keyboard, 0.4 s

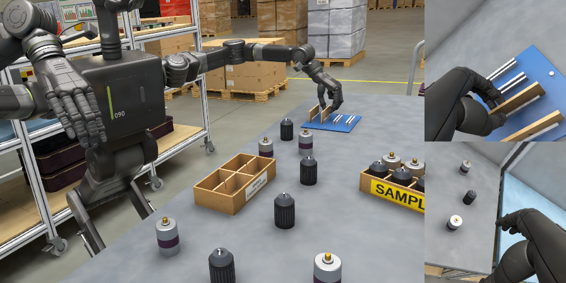R -255 203 632, 1 100 0, 66 0 -75, 96, tips 15 -12 123, 21 106 124, 4 106 125, -13 107 122, -28 104 102. L 400 411 1300, 0 100 0, -83 0 55, 10, tips 15 -35 125, 24 -59 126, 6 -60 126, -10 -41 65, -22 -39 60. Base. Camera 456, -3 36 93, 100 9 0

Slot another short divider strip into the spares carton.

L> r16 x10 thumb 1 -2 0 index 0 3 0 middle 0 6 0
